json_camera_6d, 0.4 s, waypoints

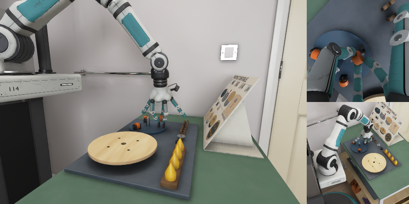R 38 69 761, 5 94 35, -30 35 -89, 24, tips 0 -20 146, 100 -32 140, 12 16 146, -12 16 146, -100 -32 140. Base. Camera 288, 0 -98 -19
{"arm": {"position": [0.038, 0.069, 0.761], "rotation": [0.952, 0.063, -0.300, -0.302, 0.347, -0.888], "gripper": 0.024, "thumb": [0.000, -0.020, 0.146], "index": [0.100, -0.032, 0.140], "middle": [0.012, 0.016, 0.146], "ring": [-0.012, 0.016, 0.146], "little": [-0.100, -0.032, 0.140]}, "base": [0.000, 0.000, 0.000]}

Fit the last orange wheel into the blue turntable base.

{"arm": {"position": [0.038, 0.073, 0.762], "rotation": [0.952, 0.064, -0.300, -0.303, 0.346, -0.888], "gripper": 0.010, "thumb": [0.000, -0.012, 0.142], "index": [0.100, -0.032, 0.140], "middle": [0.006, 0.010, 0.142], "ring": [-0.006, 0.010, 0.142], "little": [-0.100, -0.032, 0.140]}, "base": [0.000, 0.000, 0.000]}
